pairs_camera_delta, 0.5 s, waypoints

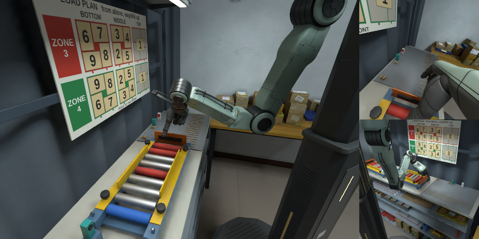R -44 37 844, -32 83 46, 35 -35 87, 81, tips 19 -12 147, 20 124 149, 8 52 91, -13 48 80. Base. Camera 1385, 2 -91 -41

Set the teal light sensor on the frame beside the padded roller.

position x=-18 y=-13 z=+12 rotation rx=+0.5 ry=-7.6 rz=-5.1 grip=-19 thumb thumb_x=+1 thumb_y=+13 thumb_z=+1 index index_x=+0 index_y=-10 index_z=+1 middle middle_x=+0 middle_y=+0 middle_z=-1 ring ring_x=+0 ring_y=+0 ring_z=+0 | base forward=+0 left=+0 turn_left=+0.0
